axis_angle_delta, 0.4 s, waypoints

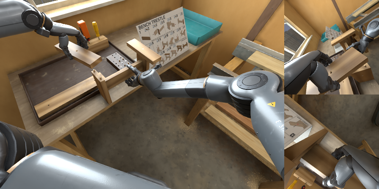R 623 246 947, 54 84 -2, 0 -2 -100, 63, tips 17 7 124, 27 87 125, 6 87 125, -16 87 121. L 496 419 1131, 1 1 -100, -95 30 -1, 53, tips 17 -11 124, 27 -81 125, 6 -81 124, -16 -81 121. Base. Camera 120 21 1465, 57 17 -80, 29 -96 0

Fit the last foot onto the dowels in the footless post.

right position: 0.0 0.1 -0.2; rotation: 0.01 0.98 0.18 0.3; gripper: 4.8; thumb: 0.5 4.9 -1.4; index: 0.1 -2.7 -0.3; middle: -0.3 -1.6 -0.3; ring: -0.4 -0.6 0.0
left position: -0.2 -8.6 -1.4; rotation: -0.02 0.01 -1.00 15.6; gripper: 3.9; thumb: 0.5 -4.9 -1.6; index: -0.2 2.7 -0.7; middle: 0.0 1.6 -0.4; ring: 0.1 0.7 -0.1
base: 0.0 0.0 0.0
